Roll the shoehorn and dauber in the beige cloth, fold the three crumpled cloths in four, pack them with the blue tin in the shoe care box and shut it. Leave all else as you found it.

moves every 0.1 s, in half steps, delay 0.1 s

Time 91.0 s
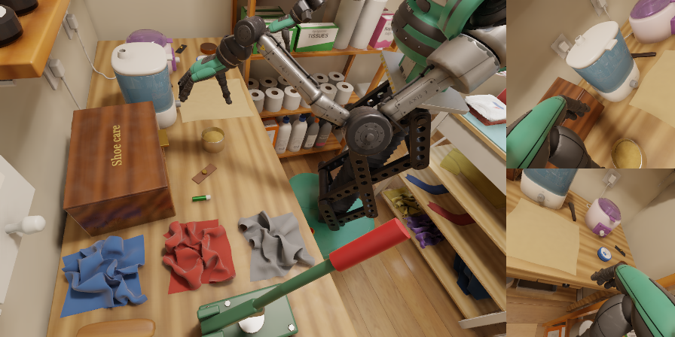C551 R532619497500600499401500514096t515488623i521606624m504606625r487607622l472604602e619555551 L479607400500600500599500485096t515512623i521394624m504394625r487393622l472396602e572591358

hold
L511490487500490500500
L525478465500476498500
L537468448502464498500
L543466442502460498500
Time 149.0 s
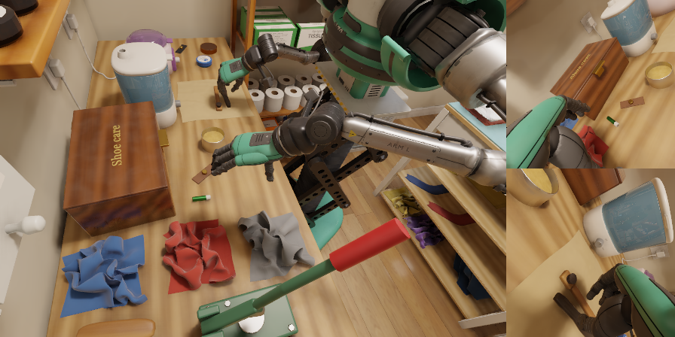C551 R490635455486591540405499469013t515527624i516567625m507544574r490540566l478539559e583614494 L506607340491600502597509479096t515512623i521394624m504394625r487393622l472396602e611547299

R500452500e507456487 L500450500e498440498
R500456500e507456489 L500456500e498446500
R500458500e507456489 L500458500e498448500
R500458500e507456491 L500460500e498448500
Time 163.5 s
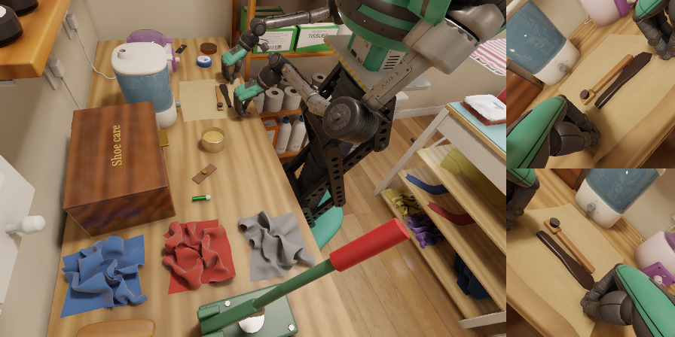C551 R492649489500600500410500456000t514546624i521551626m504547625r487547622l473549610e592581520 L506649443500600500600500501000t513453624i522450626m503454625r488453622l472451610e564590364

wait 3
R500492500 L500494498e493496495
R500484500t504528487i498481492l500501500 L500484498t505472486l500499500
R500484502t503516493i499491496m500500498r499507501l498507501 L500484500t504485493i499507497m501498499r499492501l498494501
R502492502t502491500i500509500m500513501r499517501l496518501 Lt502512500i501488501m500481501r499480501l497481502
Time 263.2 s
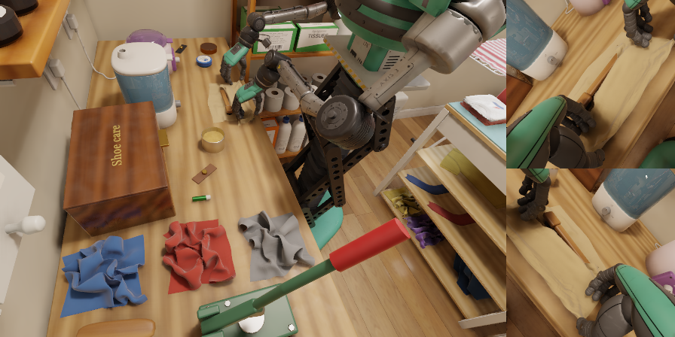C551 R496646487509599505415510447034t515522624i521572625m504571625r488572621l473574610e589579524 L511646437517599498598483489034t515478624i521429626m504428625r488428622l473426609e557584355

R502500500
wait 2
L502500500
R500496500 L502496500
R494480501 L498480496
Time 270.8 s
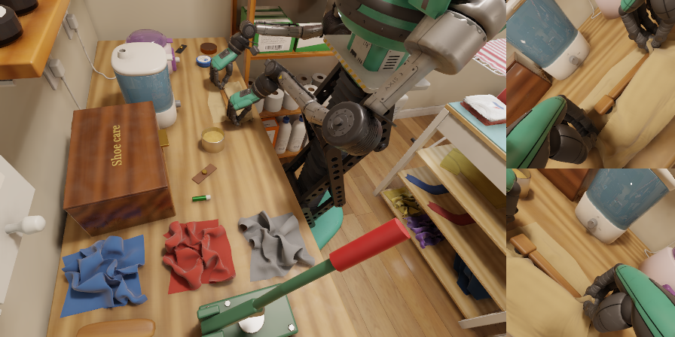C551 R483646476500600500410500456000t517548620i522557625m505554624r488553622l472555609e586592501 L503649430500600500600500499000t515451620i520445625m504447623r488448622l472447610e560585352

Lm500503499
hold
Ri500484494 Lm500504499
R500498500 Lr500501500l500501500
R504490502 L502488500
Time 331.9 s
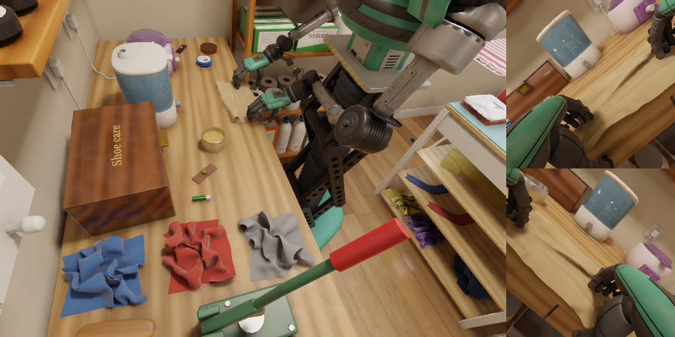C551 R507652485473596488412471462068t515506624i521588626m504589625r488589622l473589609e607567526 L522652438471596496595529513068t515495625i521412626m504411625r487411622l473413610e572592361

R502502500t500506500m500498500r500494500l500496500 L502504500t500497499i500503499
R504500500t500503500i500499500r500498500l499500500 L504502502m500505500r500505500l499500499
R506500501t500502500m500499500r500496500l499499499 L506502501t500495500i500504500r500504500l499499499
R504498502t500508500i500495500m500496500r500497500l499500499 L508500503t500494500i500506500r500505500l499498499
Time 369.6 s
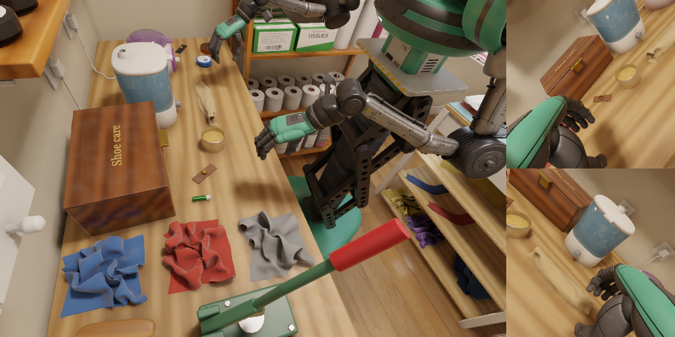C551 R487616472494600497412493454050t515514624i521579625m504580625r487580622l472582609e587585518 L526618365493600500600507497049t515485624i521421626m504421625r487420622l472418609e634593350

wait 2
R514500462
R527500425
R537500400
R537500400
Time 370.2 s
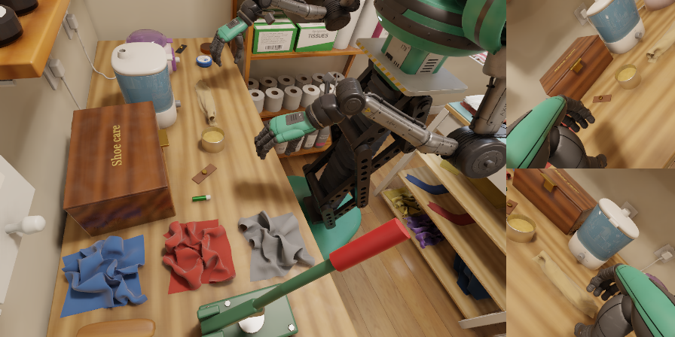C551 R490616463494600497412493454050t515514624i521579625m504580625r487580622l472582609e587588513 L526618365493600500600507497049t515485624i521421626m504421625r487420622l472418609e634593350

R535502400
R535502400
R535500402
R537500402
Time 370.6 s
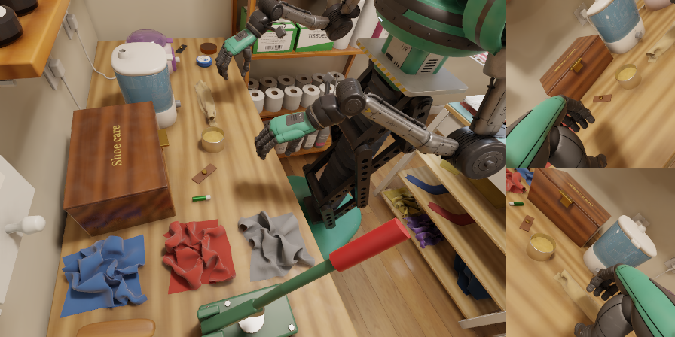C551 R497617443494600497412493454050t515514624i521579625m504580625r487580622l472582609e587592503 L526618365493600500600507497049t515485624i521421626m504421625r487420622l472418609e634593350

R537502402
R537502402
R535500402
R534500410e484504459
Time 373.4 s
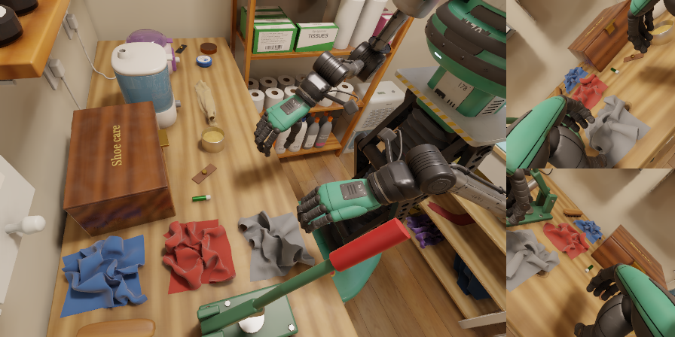C551 R527617367494600496414493449050t515514624i521579625m504580625r487580622l472582609e599595446 L547618320493600500600507502049t515485624i521421626m504421625r487420622l472418609e656593309

hold
hold
hold
hold
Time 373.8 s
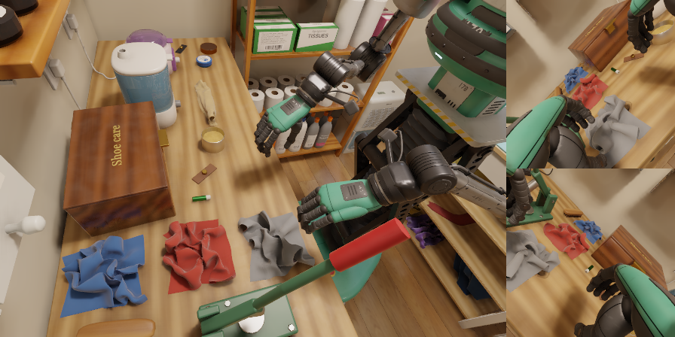C551 R527617366494600497414493449050t515514624i521579625m504580625r487580622l472582609e599595446 L547618319493600500600507502049t515485624i521421626m504421625r487420622l472418609e656593309

R516524476496498504500t500495500i500505500m500504500r500504500l500504500 L509524487500502504500t500505500i500496500m500495500r500496500l500498501
R533550451495494509500t500490500i500510500m500510500r500510500l501507500 L517550470501506510500t500510500i500490500m500490500r500490500l500491500
R546566435493492511500t500487500i500513500m500513500r500513500l501509499e516502502 L524568458499506512500t500514500i500487500m500487500r500487500l500488498
R546564435493494511500t500490500e510502501 L526566455499506514500t500510500m500490500
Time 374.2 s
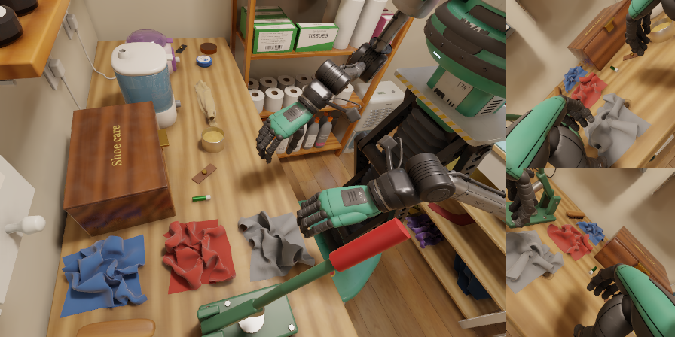C551 R531624360491599494416489447063t515508624i521586625m504586625r487587622l472588609e602596445 L549624316489599500599511499063t515492624i521414626m504414626r487414622l472411609e663591307

R544566437493494511500l500506498e504500498 L524566460499506512500
R544568437491494511500e501502490 L521566464501508512500
R540566438491494511500e489500491 L518564462501508512500
R539566442493494511500e496502480 L520566462501506512500
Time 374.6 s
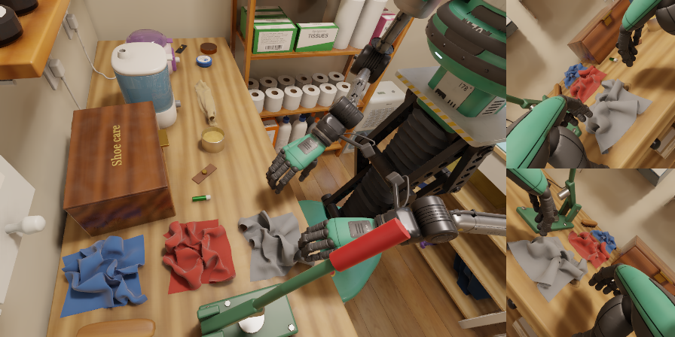C551 R539637347484598489419480445078t515500624i521593625m504593625r487594622l473594607e602596444 L553637307480598501598520495078t515500624i521407626m504407626r487407622l473406607e671586302

R526560461 L514562475
R513558485498498502500 L505558489
R502546500498498500500 L498546498
R498530504 L498532502
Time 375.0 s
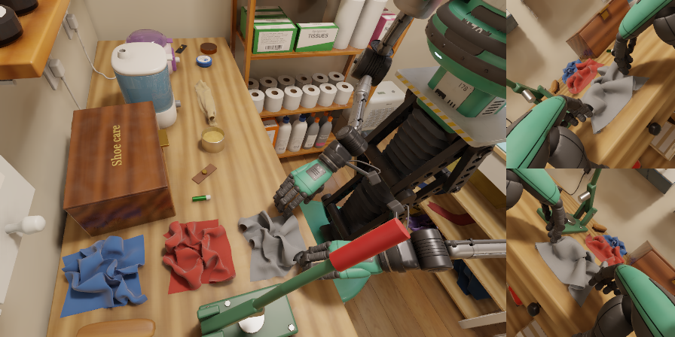C551 R544649340481597486421476444078t515500624i521593625m504593625r487594622l473595607e603597440 L556650303476597502597524493078t515500624i521407626m504407626r487407622l473406607e670585299

R498514502 L500516502
hold
hold
L500502500
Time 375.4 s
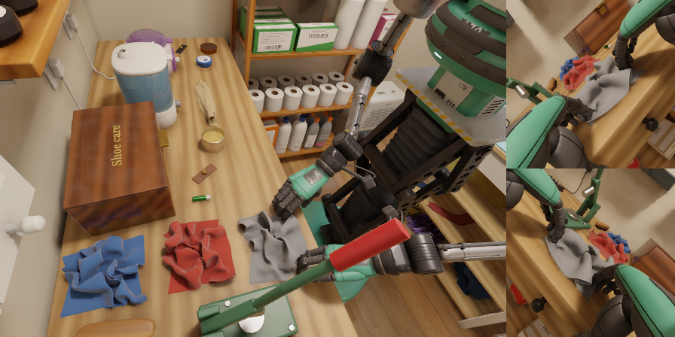C551 R544652341480597485421476443078t515500624i521593625m504594625r487594622l473595607e603597440 L556652303476597502597524493078t515500624i521406625m504407626r487407622l473406607e670585300

Rm499500500
R500500500
hold
R499500506
R498500518m500499501 L502502502i500502500
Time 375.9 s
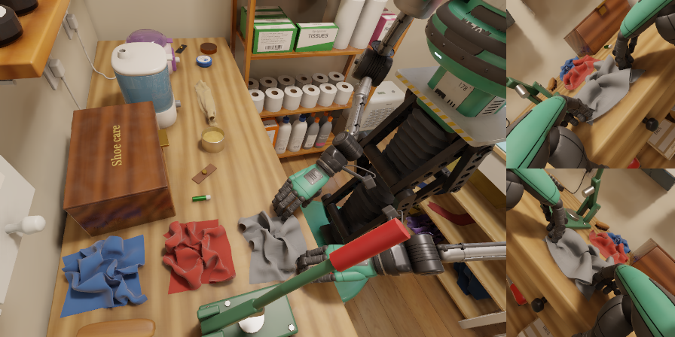C551 R544652341480597485421476443078t515500624i521593625m504594625r487594622l473595607e603597440 L555653303476597502597524493078t515500624i521406625m504407626r487407622l473406607e670585299

R495500531 L504502502
R495502535 L506502501
R495502535 L508502503
R497502534
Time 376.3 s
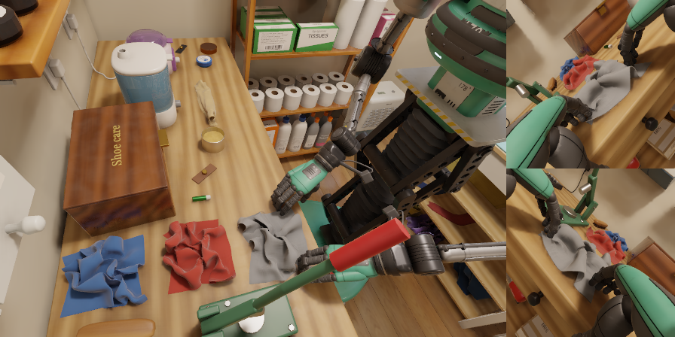C551 R543652346480597485421475443079t515500624i521593625m504594626r487594622l473595607e604596446 L556653303476597502597524493079t515500624i521405625m504407626r487407622l473406607e671585300

R497502534m500498500 L506502501i500503501
R497502532 L506500501
R497502526 L506500501i500504501
hold
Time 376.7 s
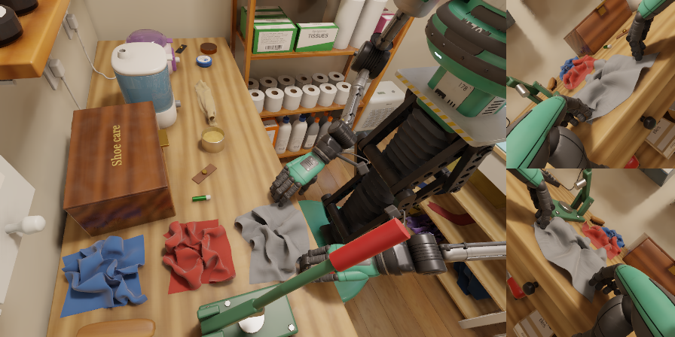C551 R542652353480597485421475443079t515500624i521593625m504594626r487594622l473595607e604595452 L557652304476597502597524493079t515500624i521405625m504407626r487407622l473406607e672585300

Rm500498500 L502502500i500504500
hold
Li500504500
Rm500497499
R502502502 L502502500
R511502505 L512502503
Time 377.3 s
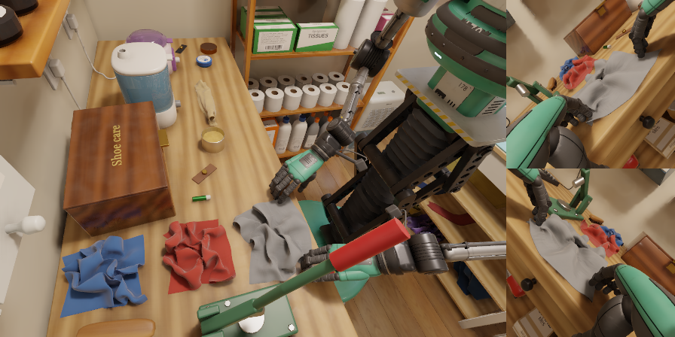C551 R542652354480597485421475443078t515500624i521593625m504593625r487594622l473595607e604595452 L558652304476597502597524493078t515500624i521407625m504407626r487407622l473406607e672584300

R519500508 L525502506
R527500509m500499501 L531502509
R529500509 L533502509
R529500509e513498513 L533502509
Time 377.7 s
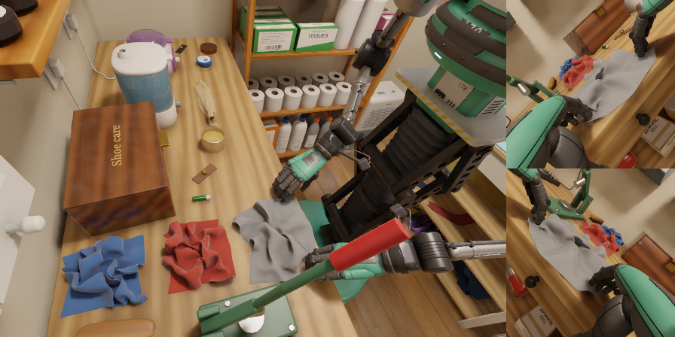C551 R546652356480597485421475443078t515500624i521593625m504593625r487594622l473595607e608595454 L562652305476597502597524493078t515500624i521407625m504407626r487407622l473406607e676583301

R527502509e511496513 L533502509500502500500
R527502507 L531502509i500502501
R525502508 L529502507
R518500504 L519502506
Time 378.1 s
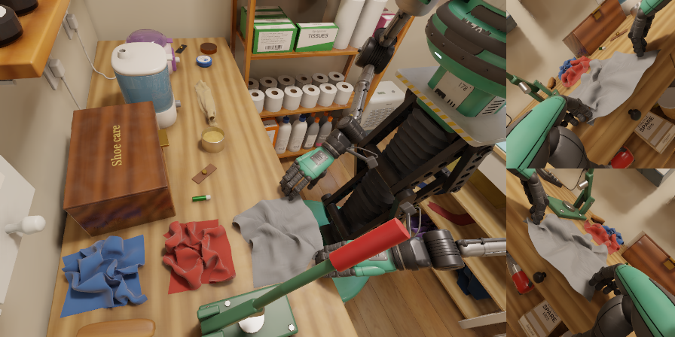C551 R551652357480597485421475443078t515500624i521593625m504593625r487594622l473595607e611594457 L568652307475597502597525493078t515500624i521406625m504407626r487407622l473406607e681580301

L510500503
R502488500 L502488502
R498478500m500499500 L500476500
R498480500m500501500 L498478500
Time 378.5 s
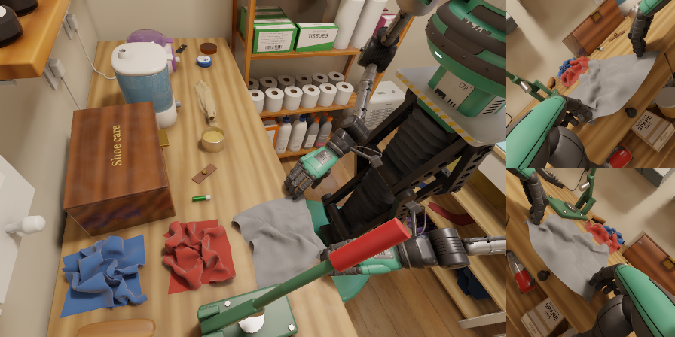C551 R553650358480597486421476443078t515500624i521593625m504592625r487594622l473595607e611594458 L570651307476597502597525493077t515500624i521408626m504407626r487407622l473406607e683579301

Li500499500
Li500498499
hold
hold
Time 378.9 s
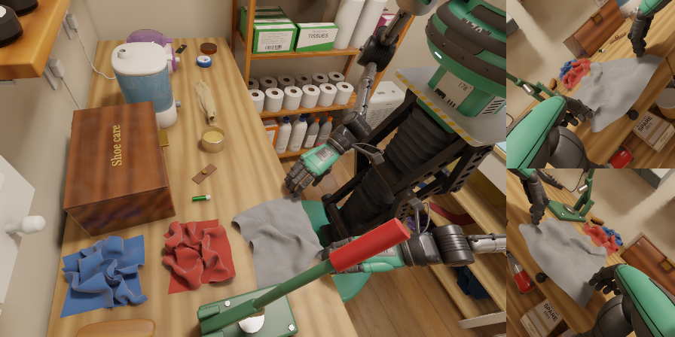C551 R553649358480597486421476443078t515500624i521593625m504593625r487594622l473595607e611594458 L570649307476597502597524492077t515500624i521408626m504407626r487407622l473406607e683578301

hold
hold
L500500500
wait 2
R498502496493504511500t500505500i500494500m500495500r500495500l500496502 L494504505499498512500t500495500i500506500m500505500r500505500l500504502
R495504492486506521500 L489508509500494524500
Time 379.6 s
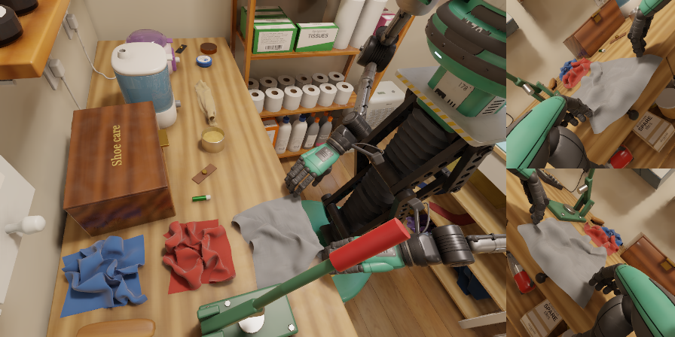C551 R553649358480597485421475443078t515500624i521593625m504593625r487594622l473595607e612594458 L570649307475597502597525492078t515500624i521407625m504407626r487407622l473406607e683579302

R495506490482506526500m500495500 L487510511501494530500t500495500m500505500
R495504490482506526500t500503500i500498500m500499500r500498500l500498501 L487508511501494532500t500497500i500502500m500501499r500506500l500505501
R495506490482506526500t500509500i500495500m500498499 L487508511501494532500t500491500i500505500m500502499r500506500l500506500
R495508490483506528500t500501500i500500501m500499500 L487508511501494532500t500499500i500500501m500501500r500499500l500499500
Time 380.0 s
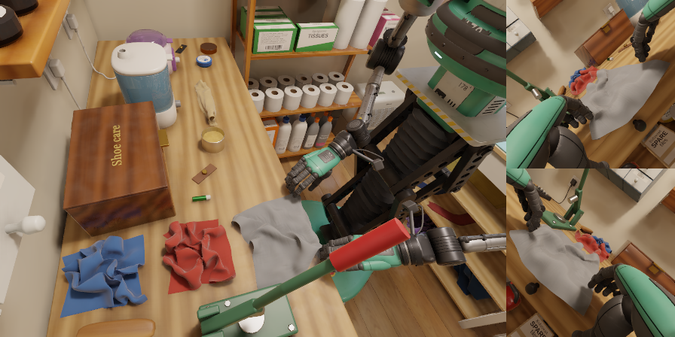C551 R551649356463590476425456451067t515506624i521587625m504588625r487589622l473591609e622595454 L566651309456590501590544497066t515494624i521413625m504412625r487414622l473413609e684580305

R495508490485506528500i500501500 L485508509501494532500i500499500r500497500
R495506488484506526500 L487510509501494528500
R495502492488504517500 L491506507502496518500t500502500
L496502504501498508500
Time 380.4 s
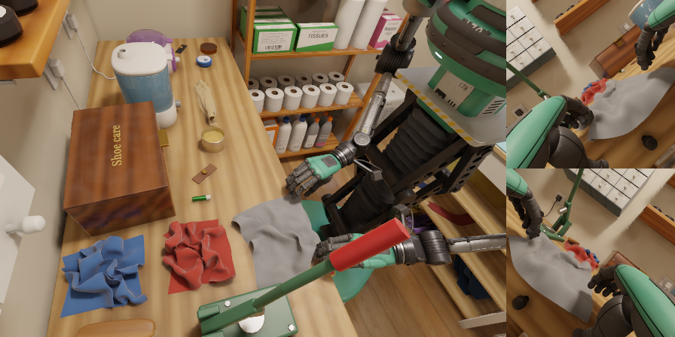C551 R549651353447579469432438460065t515507624i521587625m504587625r487588622l473590609e622595450 L563652311438579499579562501065t515493624i521413625m504413625r487412622l473410609e681583307

hold
hold
hold
hold
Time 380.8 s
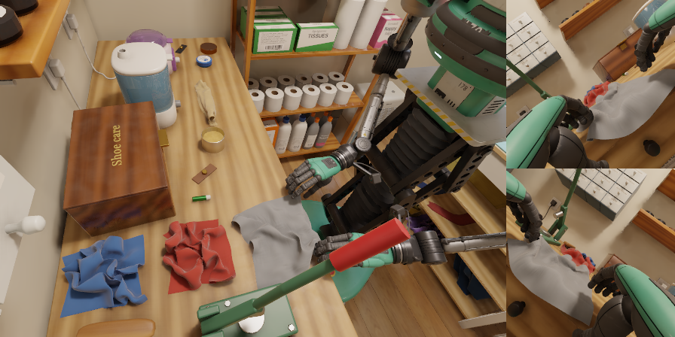C551 R549651353446578468433437461066t515506624i521587625m504587625r487588622l473590609e622595451 L563652311437578499578563501065t515493624i521413625m504413625r487412622l473410609e681583307

hold
R494504497498500504500t500502500i500498500r500498500l500498500 L492496503499500512500t500498500i500501500r500504500l500504500
R487510493497500506500t500507500i500496500m500498500r500497500l500497500 L487492507500500526500t500493500i500504500m500502500r500506500l500506500
R481510490497500506500t500501500i500499500m500499500r500497500l500498500 L485492507499500532500t500495500m500505500r500504500l500503500
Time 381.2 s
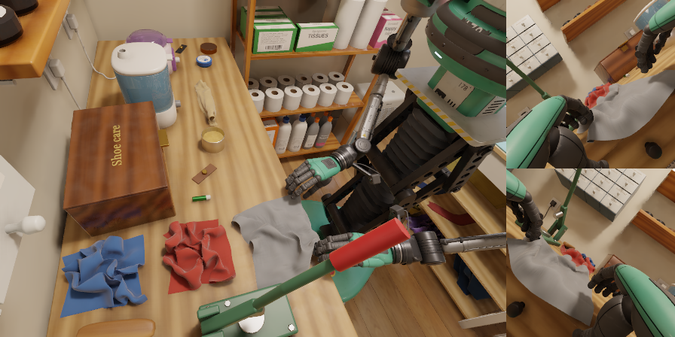C551 R548652353444576467434435462063t515508624i521585625m504587625r488587622l473586610e620596450 L561651312431572499572569501062t515491624i521414625m504413625r487416622l473415609e679584306

R479506488496500504500t500506500i500496500m500497500r500497500l499500499 L484496504499502528500t500496500m500502500r500504500l500503500
R477500490t500500499i500499500l499505499 L486500501500500522500t500499500i500502500m500502500
R479498492t500504500i500498500m500499500l499503498 L488500501500500516500i500501500r500503500l500503500
Rt500498500i500501500m500499500l499502499 L492500501501500508500t500493500i500504500m500503500r500504500l500503500
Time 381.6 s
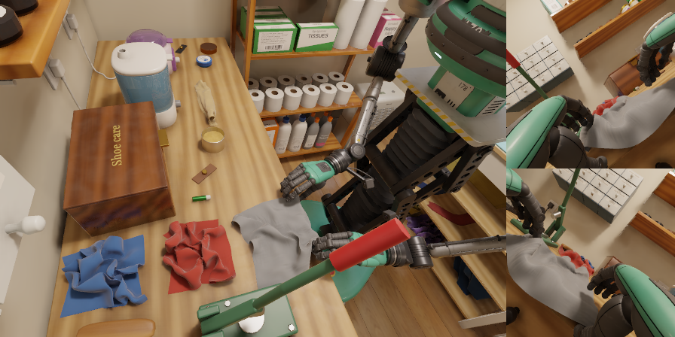C551 R544652351443574466436433463057t515512624i521583625m504584625r488584622l473586610e616596447 L558650312420560499560580501056t515488624i521418625m504416625r487420622l473418609e674586307

R496500498l500500499 Lt500499500i500502500m500502500r501500500l499500500
Rt500498500l499502499 Lt500497500i500502500r500502500l500502500
Rl499503498 L502500500500500500500t500502500m500502500r500498500l500499500
Rl499504498 Ll500499500
Rl499504498
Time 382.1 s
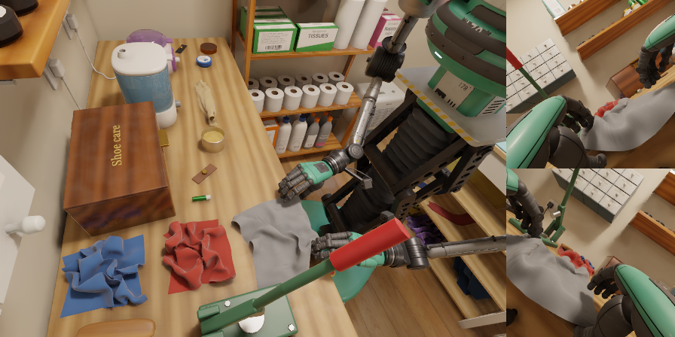C551 R543652350443574466436433463058t515510624i521584625m504584625r488584622l473582611e616596447 L558650312419559499559581501051t515486624i521420625m504420625r487420622l472418609e673587306

Rl499504498
R500498502t500503500i500499500m500499500r500495500l499503498 L500498500t500498500i500501500r500505500l500504500
R502496502t501510499i500495500m500497499r500494500l499497498 L502498500500500498500t501491499i500504500m500502500r500506500l500505500
R504496504t500505500m500495500r500496500l499503498 L502498498500500496500t500496500i500505500m500505500r500504500l500503500
R504496504t500503500i500498500m500499500r500497500l499498498 L502498500499500494500t500493499m500503500r500503500l500503500
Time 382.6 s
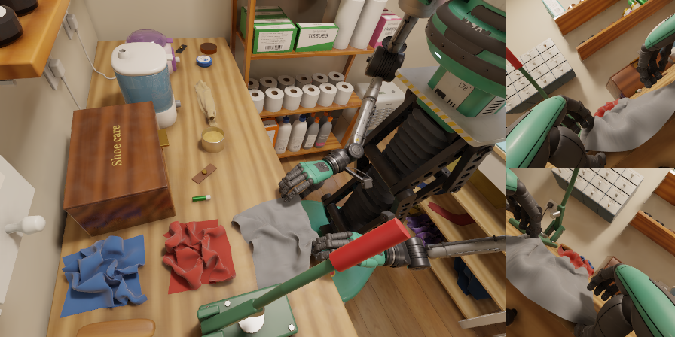C551 R544652351443574466436433463049t515516624i521580625m504581625r488579622l473581610e616596448 L558650312420560499560580500043t516480624i521423625m504422625r487425622l472422609e674586306

R504496504502500500500t500506500i500496500m500498500r500496500l500496499 L502498500499500494500t501484497i500509499m500506499r500504500l500504500
R504496502t500508500i500496500m500498500 L504498502501500494500t502473493i500514497m500508498r500504500l500505500
R506496501t500508499i500495500m500496500r500497500l500496500 L504498500t502476493i500514497m500509498r500504500l500505500
R504494502500500498500t500501500m500496500r500497500l500497500 L502496500500500496500t501484495i500510498m500508499r500505500l500506500
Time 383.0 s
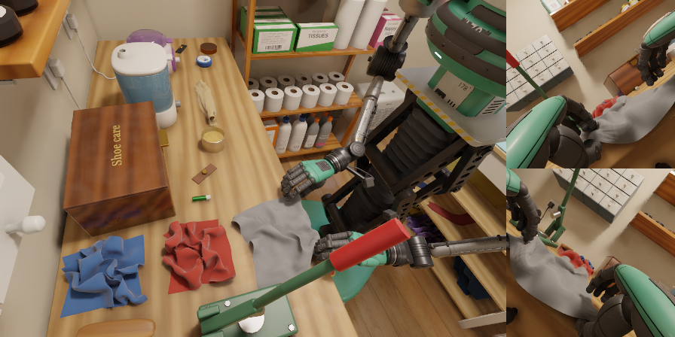C551 R545651351443575466436434462040t515522624i521576625m504578625r488575622l473577609e618596448 L559650313423563499563577501012t517461620i521436623m504431624r487429622l472427609e675585306

R504494504t500496500i500495500m500495500r500495500l500495500 L500494498500500496500t500495499i500504500r500506500l500506500
R504496504m500495500 L502498500499500494500t499503503m500503501r500507500l500506500
R506496503i500496500m500495500r500495500l500495500 L502498500499500494500t499509504i500498501m500501501l500505500
R504496502502500498500i500496500m500495500 L502498502499500494500r500505500l500504500
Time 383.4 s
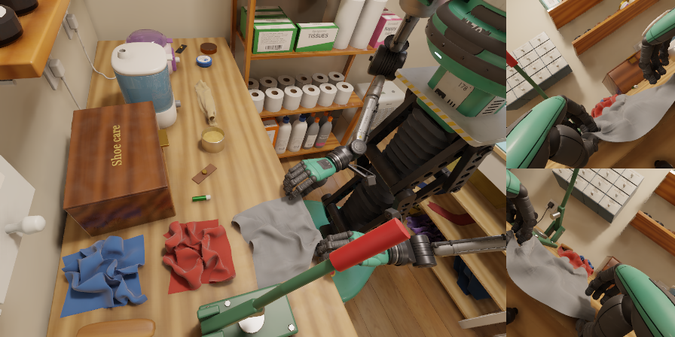C551 R545650352444575466435434462038t515519624i521571625m504572625r488570622l473572609e619596449 L559650312425566499566575501005t516458620i521440623m504435624r487436622l472435609e677585306

R504496502i500496500m500495500r500495500l500495500 L504498502499500494500t499503502i500500501m500502500l500503500
R504496502502500498500i500496500m500495500 L504500500499500494500
R502496504502500498500i500495500m500495500r500495500l500495500 L502498500501500494500t500496499i500503500r500501500
R502496504i500496500m500495500l500496500 L502498500501500492500t500495499i500504500m500503500r500502500l500502500
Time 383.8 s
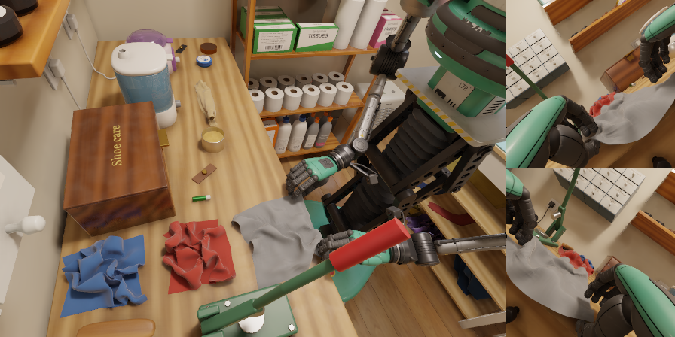C551 R546649352445577467434436461033t515518624i521566625m504566625r488565622l473567609e620596450 L560650312428569499569572500007t516461622i521440624m504437624r487440622l472437609e678584306

R504498502502500498500i500495500m500495500r500495500l500495500 L502498500501500492500l500503500
R504498502502500496500i500495500m500495500r500496500l500496500 L502498500499500492500t500497499i500503499r500502500
R504496502i500495500m500495500r500494500l500495500 L502498500499500494500t500497499i500503499m500503500r500503500l500503500
R504494502502500498500i500495500m500495500r500494500l500495500 L502498500499500494500
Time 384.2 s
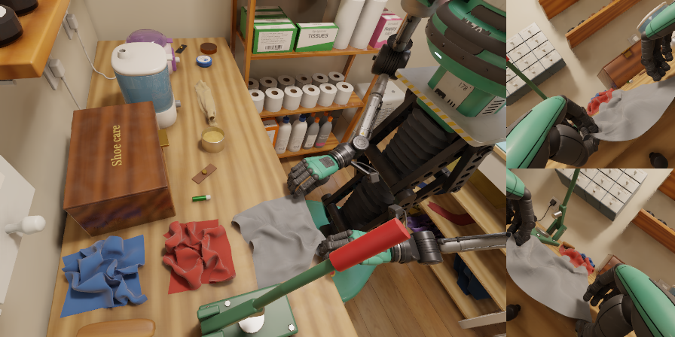C551 R547649353446578468433438461026t515518624i521560625m504560625r488559622l472561609e622595450 L561649312431573499573569501001t516457621i521443624m504440624r487442622l472441609e680583306

Ri500495500m500495500r500494500l500495500
Ri500495500m500495500r500494500l500495500 L502498500500500496500t500497499i500503499r500501500
Ri500495500m500495500r500494500l500495500 Ll500501500
Ri500495500m500495500r500494500l500495500 Lr500501500
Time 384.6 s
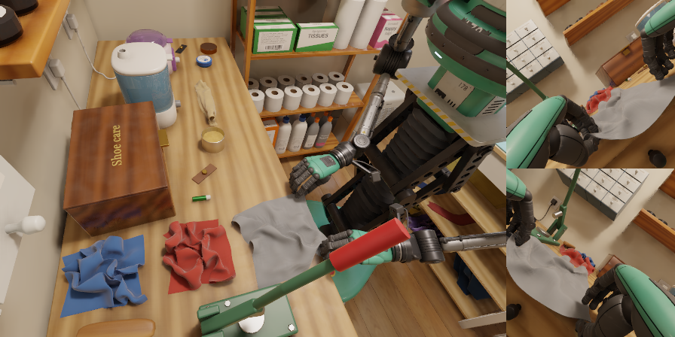C551 R547649353447579469432438460020t515518624i521554626m504553625r488551622l472554609e623595450 L561649312433575499575567501000t516457621i521443624m505442624r487444622l472442609e680583307

Ri500494499m500495500l500495500
Ri500494499m500495500l500496500 Li500504499
Rt500512499m500498499
Rt501521497i499493497m500497498 Lt500496499
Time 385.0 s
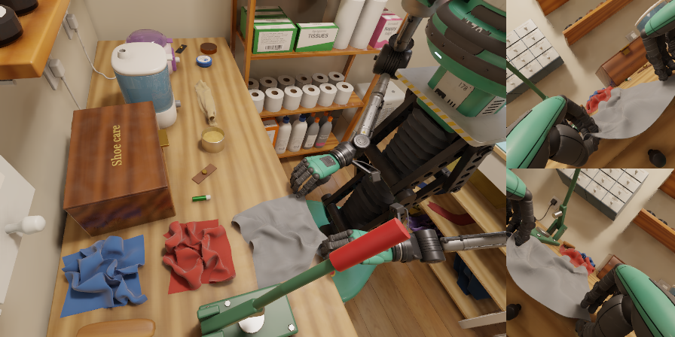C551 R547649353447579469432438460012t515520624i521547625m504548625r488547622l472549609e623595450 L561649312433575499575567501000t516457621i521443624m505442624r487445622l472443609e680583307

Rt500508500i500499500m500499500 Lm500501499
Rt500505501i501503501m500499501
Rt500507499i500499500m500500499 Lm500501500r500501500l500501500
Rt501519495i499493497m500496498
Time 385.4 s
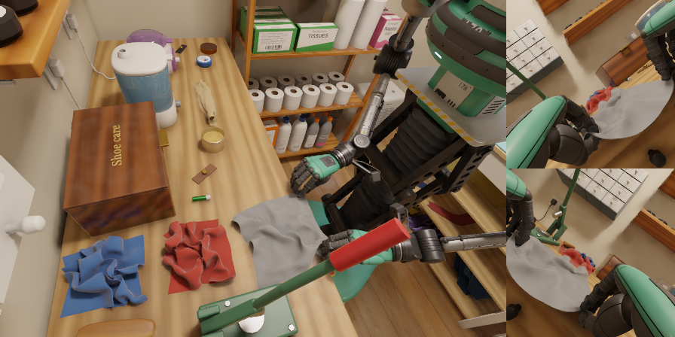C551 R547649353447579469432438460000t516531624i521545624m504547625r488547622l472549609e623595450 L561649312433575499575567501000t516457622i521443624m505443624r487445622l472443609e680583307

Rt502528489i498488494m501493496
Rt503528489i498487493 Lt500496499m500501500
Ri498486493m501492496 Li499505499
hold
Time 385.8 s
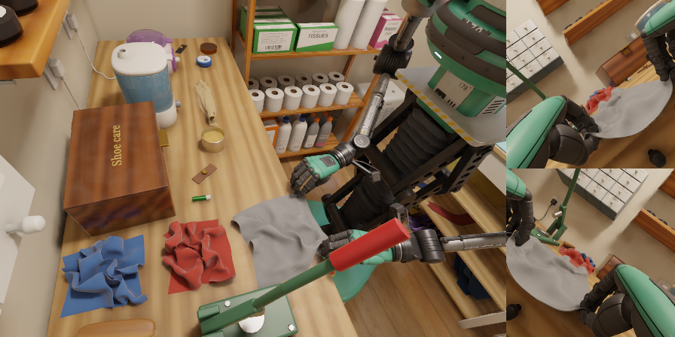C551 R547649353447579469432438460000t516534624i522547624m506547625r488547622l472549609e623595450 L561649312433575499575567501000t516457622i521443625m505443624r487446622l472444609e680583307

Rt502527489 Lt500495499r500501500l500501500
Lm500501500
R498490502502500496500 L498492500500500496500t501494498i500506498
R494476505503500492500 L494478499501500486500m500502500r500501500l500501500
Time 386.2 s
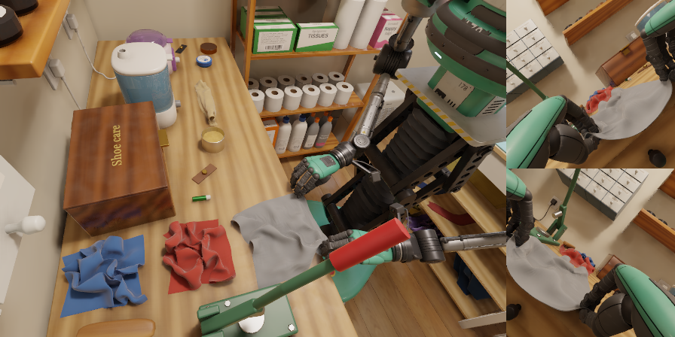C551 R547648353447579469432439460000t516534624i522547625m507546625r488547622l472549609e623595450 L561649312434575499575566500000t516456622i521443625m505444624r487447622l472445609e681583307

R492466505505500489500e515498507 L492464497500500480500t501494498i500507498r500501500
R492464505507500489500e505498508 L494460497500500478500
R485454511509500487500e491500515 L488452503500500476500r500501500l500501500
R473438517510502483500e470498523 L477438512502500474500
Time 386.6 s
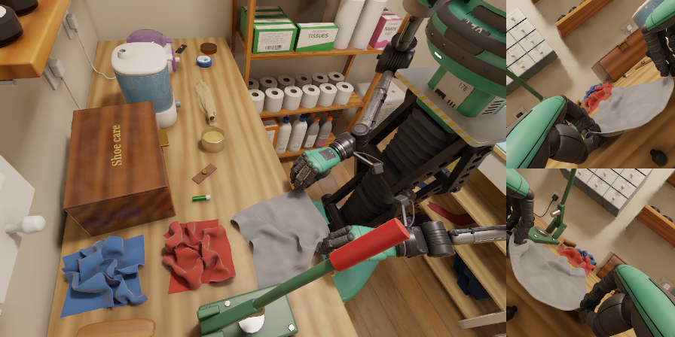C551 R546641355454584472427446457000t516534624i522547625m508546625r488547622l472549609e625595452 L560642312446584499584554500000t516457623i521443625m505445624r487448622l472445609e684583312

R464426522514500479500 L467426517502500474500t501491496i499508497m500502499
R464424524516500474500 L466422519500500474500t500493497m500501499r500501500
R468428525514498477500 L468426523500500474500i500507498e458532540
R471430529510500481500 L471430529500498478500e452526507
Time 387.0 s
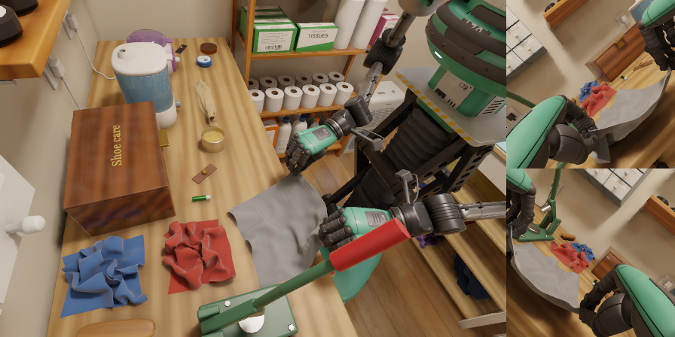C551 R539626360467592480420462453000t516534624i522547625m508546625r488547622l472549609e613594457 L554627316462592500592538500000t516457622i521443625m504445624r487449622l472446609e678588323

R471432533510500483500 L471432531500498482500e449524491
R471432533509500485500 L471432533500500484500e441524490
R469434533509500485500 L471432535500500482500t501490496i499508497m500502500e430524479
R467434535509500485500 L469432537500500482500t501493498i499507498m500501500e419522478
